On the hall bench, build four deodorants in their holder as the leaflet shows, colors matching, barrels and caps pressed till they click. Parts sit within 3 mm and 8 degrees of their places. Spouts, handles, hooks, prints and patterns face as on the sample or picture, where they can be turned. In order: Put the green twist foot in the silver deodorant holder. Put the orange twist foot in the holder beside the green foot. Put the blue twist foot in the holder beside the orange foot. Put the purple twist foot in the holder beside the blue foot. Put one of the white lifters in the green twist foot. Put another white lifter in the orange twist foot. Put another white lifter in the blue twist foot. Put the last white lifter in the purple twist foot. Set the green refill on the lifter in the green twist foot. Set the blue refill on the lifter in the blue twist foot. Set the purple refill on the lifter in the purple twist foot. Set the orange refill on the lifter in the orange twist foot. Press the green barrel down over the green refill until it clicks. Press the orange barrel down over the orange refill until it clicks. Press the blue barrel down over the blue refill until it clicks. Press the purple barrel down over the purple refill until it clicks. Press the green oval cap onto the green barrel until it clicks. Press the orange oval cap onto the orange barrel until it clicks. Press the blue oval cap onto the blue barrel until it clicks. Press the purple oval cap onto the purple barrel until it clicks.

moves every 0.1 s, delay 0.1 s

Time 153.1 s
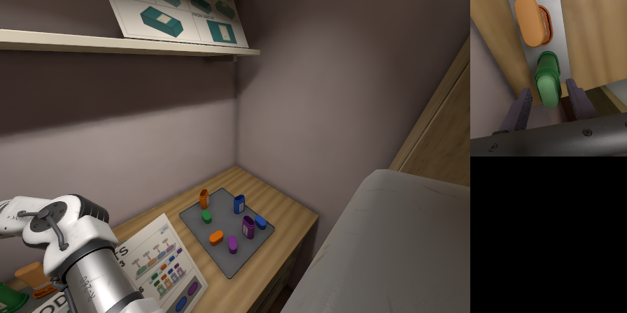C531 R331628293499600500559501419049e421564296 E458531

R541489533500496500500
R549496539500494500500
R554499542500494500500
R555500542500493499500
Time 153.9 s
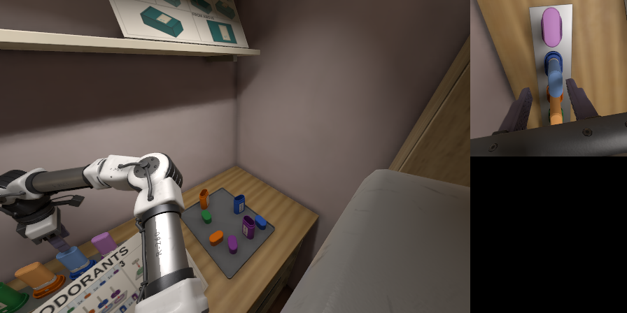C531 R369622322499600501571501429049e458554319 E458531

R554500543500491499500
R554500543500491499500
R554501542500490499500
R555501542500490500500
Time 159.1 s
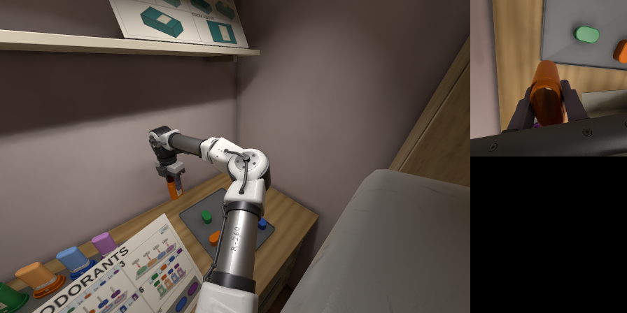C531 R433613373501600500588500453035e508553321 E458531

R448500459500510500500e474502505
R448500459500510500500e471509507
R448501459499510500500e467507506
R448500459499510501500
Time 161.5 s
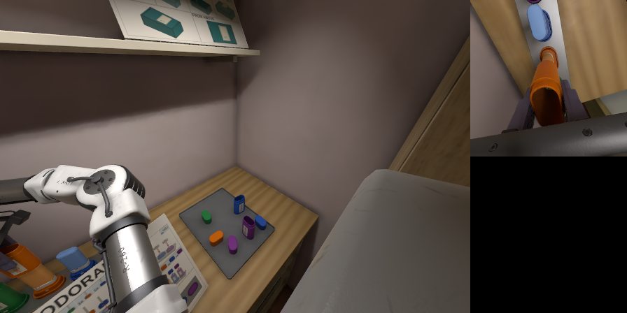C531 R347617305500600500557500418035e437556308 E458531

R500534500
R499541500
R499539500
R500530500
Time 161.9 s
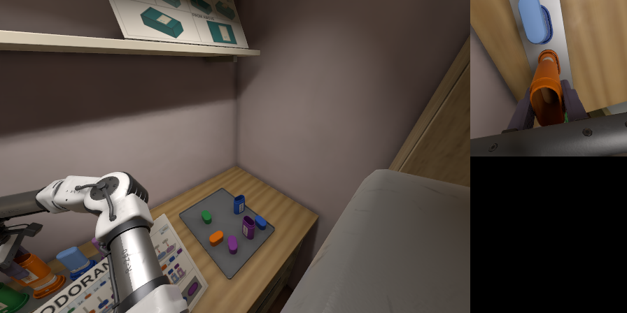C531 R347631305500600500557500418035e437561310 E458531

R501520500
R501515500
R500514500
R500514500
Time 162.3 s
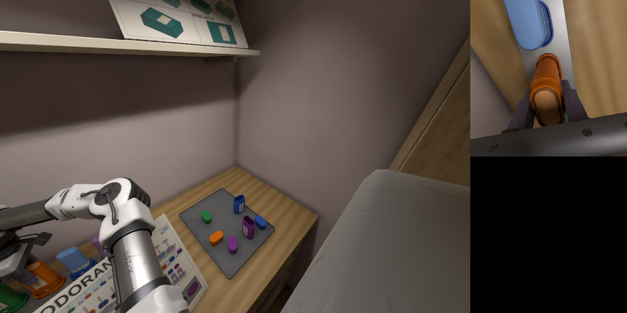C531 R347640305500600500557500418035e436566311 E458531

R500514500
R500518501
R499520501
R499521501
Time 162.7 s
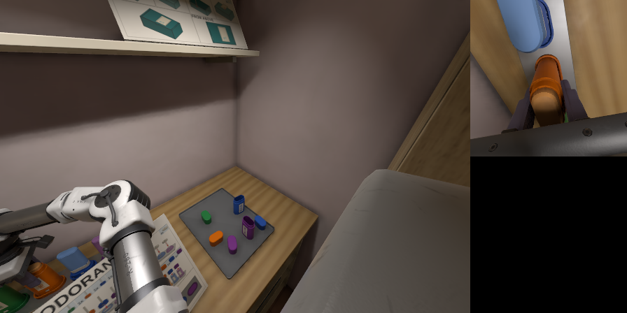C531 R347642305500600500557500418035e435568311 E458531

R500524501
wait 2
R500526501
R500527501
hold
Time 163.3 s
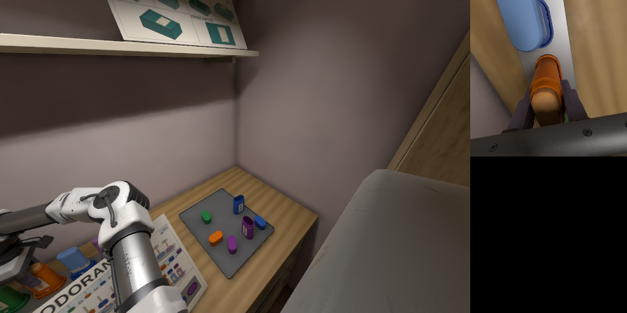C531 R346642305500600501557500418035e434568311 E458531

hold
R499514501
R497504502500500500500
hold
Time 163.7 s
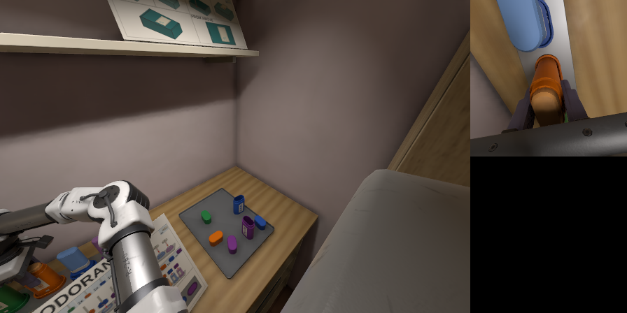C531 R347642305500600500557500418035e434568310 E458531

R498504501
hold
hold
R498504501500500500515
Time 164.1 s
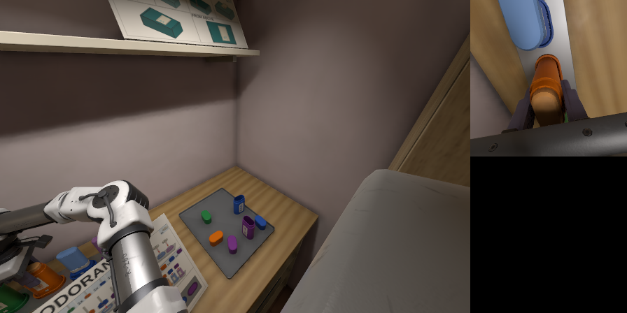C531 R347642305501600500557500418035e434568310 E458531

hold
hold
hold
hold
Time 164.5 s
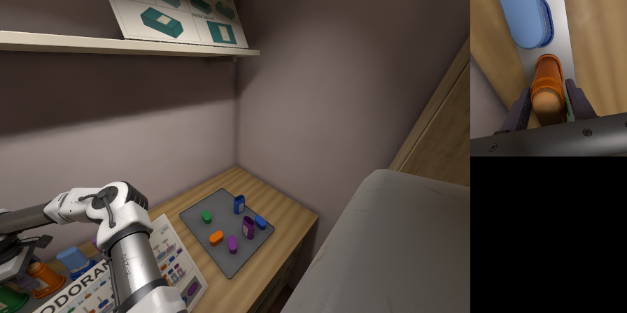C531 R347643305501600500557499418050e434568310 E458531

hold
R500498501
R500488501
R500474500
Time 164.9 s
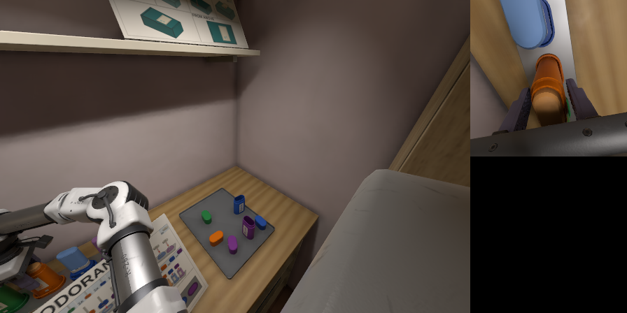C531 R347643305501600500557500418050e435568310 E458531

R502462500
R504458502500500501500
R517467513
R531479524
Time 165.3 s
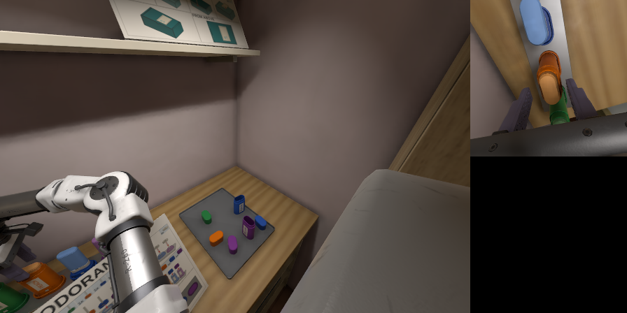C531 R348627306500600501557501418050e437561310 E458531

R544491535
R551497539
R555501540
R556501540
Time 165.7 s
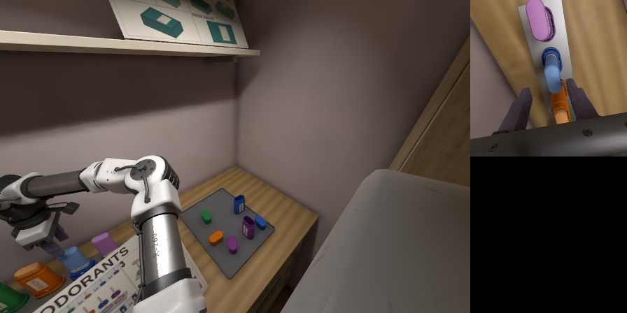C531 R367624320500600501557501418050e454556317 E458531

R557501539
R557501538
R558500536e552501507
R558500536e552501503
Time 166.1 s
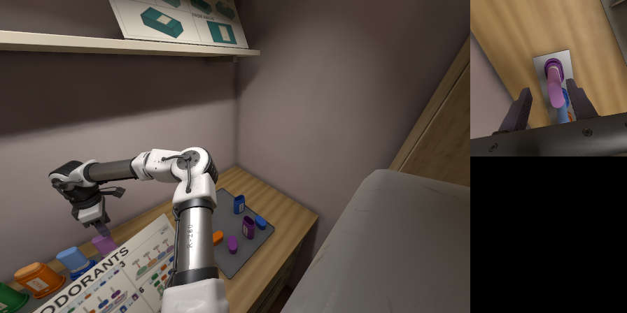C531 R391624336500600501557501418050e476553323 E458531

R559501535e550500500
R560501534
R560500532
R561500532500501499500
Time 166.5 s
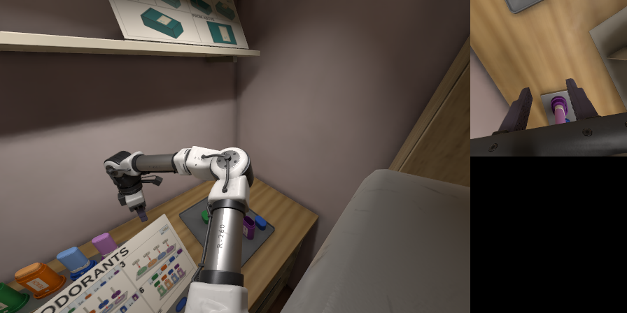C531 R415624350500600500557501418050e498554323 E458531

R561500531
R562501530
R562501528500500500500
R563500527
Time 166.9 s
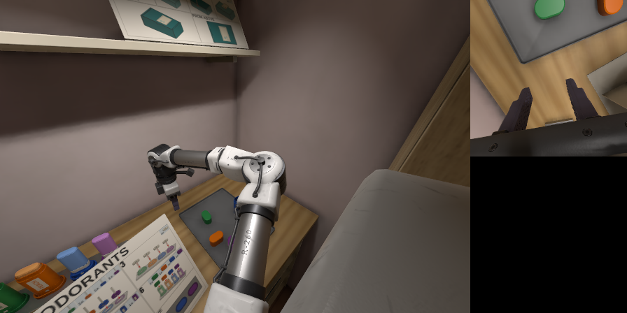C531 R441624363500600500557500418050e516554319 E458531

R563500526
R564500525
R564501524
R565501524e526508486
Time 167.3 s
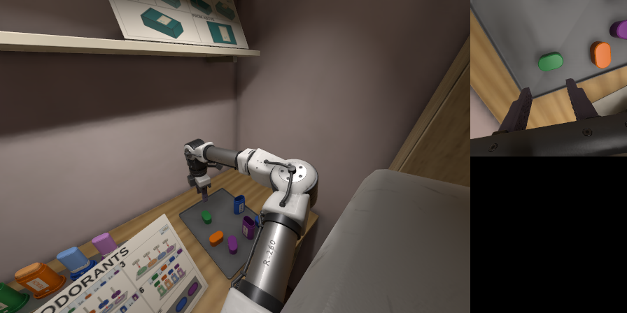C531 R467624373500600500557500418050e531555313 E458531

R565501522e524510487
R564501520
R557506518
R547514515
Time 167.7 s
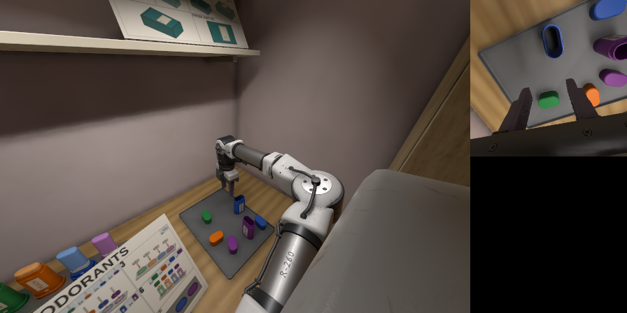C531 R494625382499600500557500418050e541558307 E458531

R528522509
R512525503
R502518500
hold
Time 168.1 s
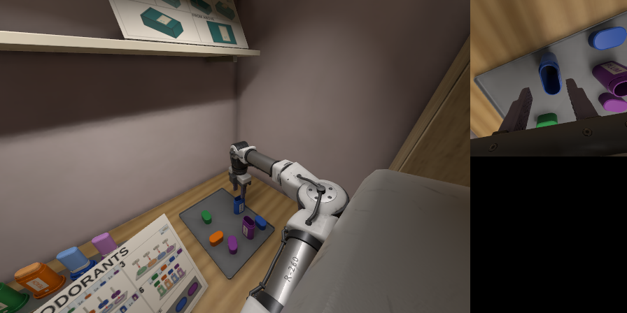C531 R504633385499600500557500418050e545564306 E458531

hold
R499500500
hold
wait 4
R501511499
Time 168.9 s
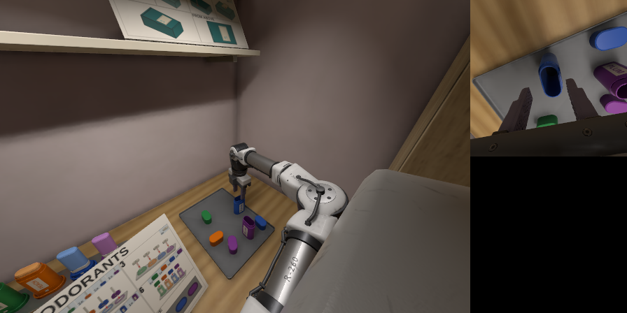C531 R504634385500600500557500418050e545564306 E458531

R502522498500501500500
R502531498
R501531499
R500527499
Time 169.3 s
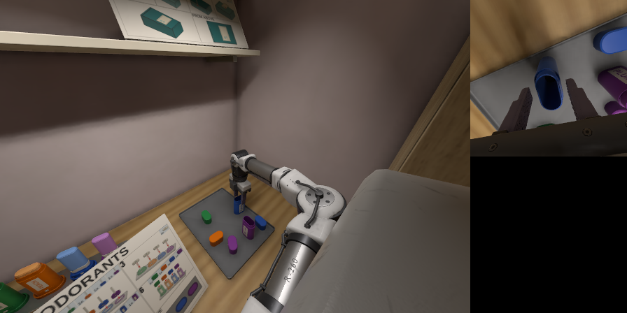C531 R505643385500600500556500417050e546568306 E458531

R499519500
R500510500
R500503500
hold
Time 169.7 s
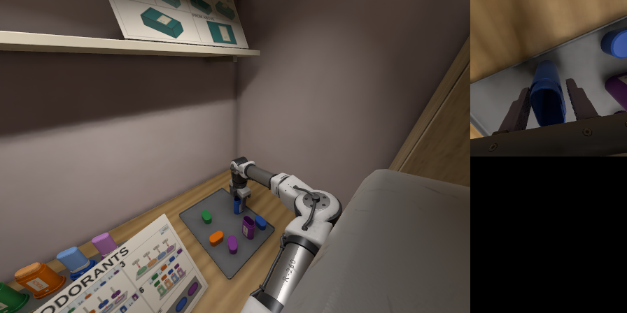C531 R505650385500600500556500417050e546572307 E458531

hold
hold
R500500500500500500475
hold
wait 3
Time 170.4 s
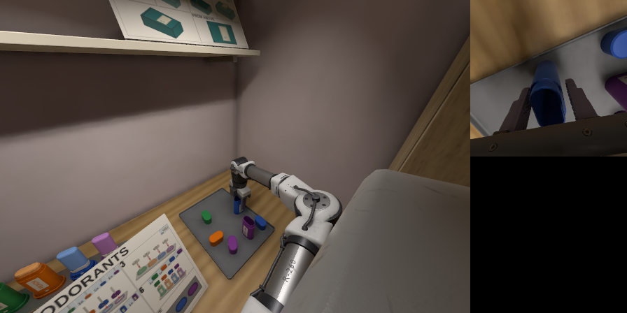C531 R505650385499600500556500417041e546572307 E458531

hold
R500498500
R500487500
R499472500
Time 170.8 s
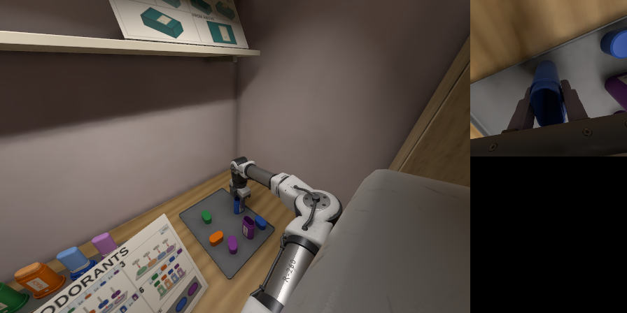C531 R505649385500600500556500417035e546572307 E458531

R498455500
R496443499
R490438497
R483441495
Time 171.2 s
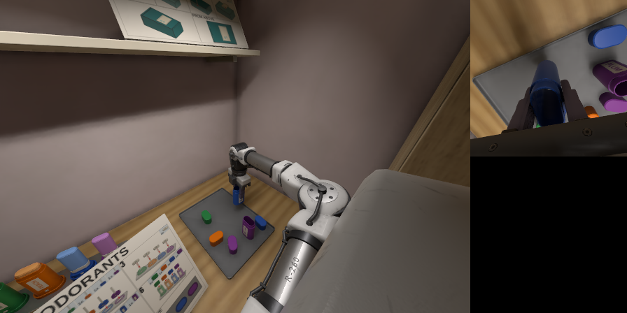C531 R503630384500600500556501417035e545563305 E458531

R474457492
R465475490
R453490486
R444497482
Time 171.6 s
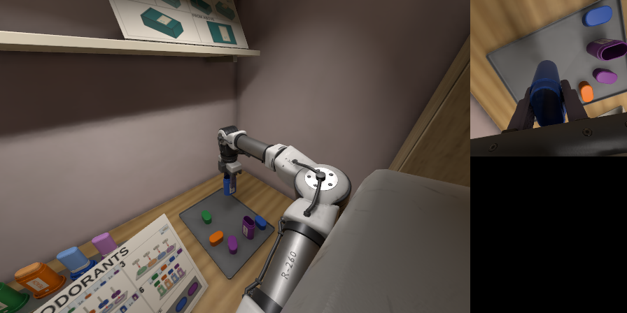C531 R491614381500600500556500417035e541553305 E458531

R439500480e481501514
R437500479e480511518
R437500477e477509518
R438500476499499500500
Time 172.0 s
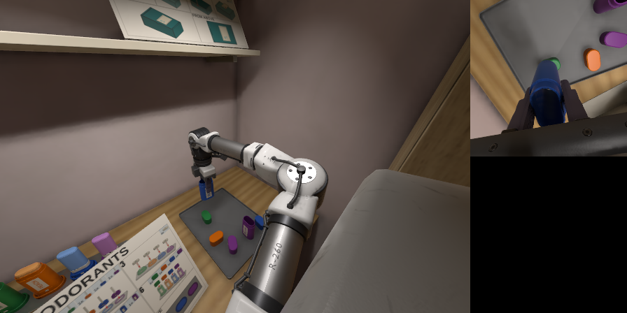C531 R466614372500600500556500417035e533553310 E458531

R439499475
R439500474
R440500473500500501500
R440500472
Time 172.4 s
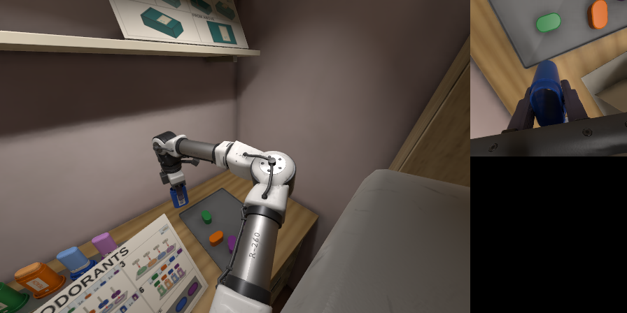C531 R441614362501600500557499418035e520552317 E458531

R441500471
R441500470
R442499469
R442499468
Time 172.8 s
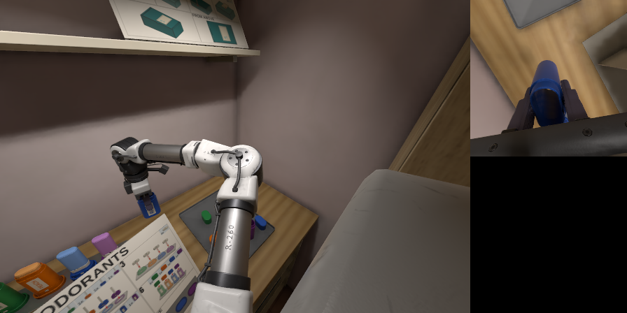C531 R416614350500600500557500418035e504551321 E458531

R443500467
R443500466e453503501
R444500465e451505499
R445501464
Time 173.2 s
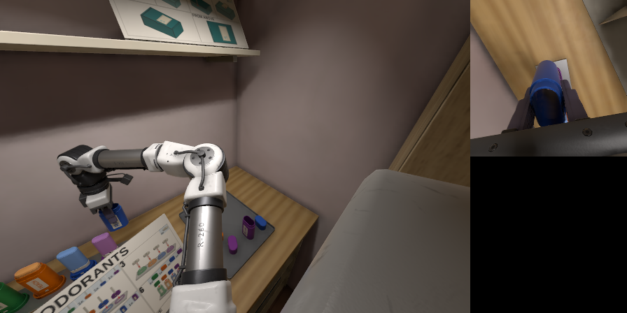C531 R392614336500600500557500418035e483551323 E458531

R446501464
R449501465
R459502472
R471501480
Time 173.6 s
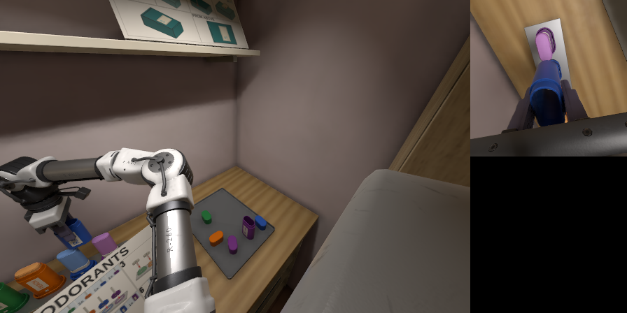C531 R370614321500600500557500418035e462552319 E458531

R485500490
R495500496
hold
hold
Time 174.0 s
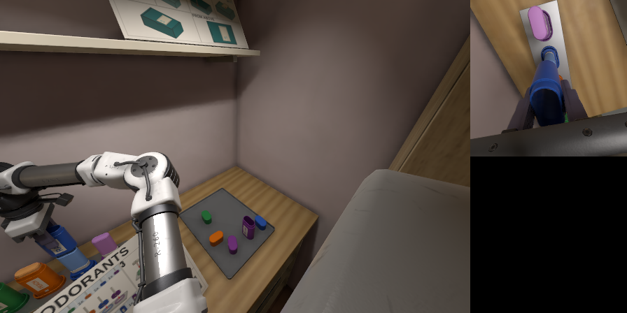C531 R365615317500600500557500418035e454553317 E458531

R501503500
R502507499
R502510499
R501513500
